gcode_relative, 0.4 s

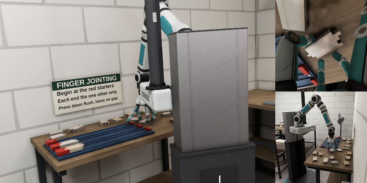R 503 138 31, -1 0 -100, -78 -62 0, 60, tips 0 -38 146, 111 -36 131, 22 31 147, -22 31 147, -111 -36 131. Base. Camera -995 413 439, 98 -16 -15, -17 -98 -7

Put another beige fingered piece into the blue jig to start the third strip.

G91 G1 X-0.2 Y0.3 Z-8.9 A-0.3 B-0.1 C-0.4 S32.4
M100 (thumb) 0.0 10.3 -0.1
M100 (middle) -5.5 -7.9 0.0
M100 (ring) 5.8 -7.5 0.1
M100 (little) 1.2 0.0 1.3
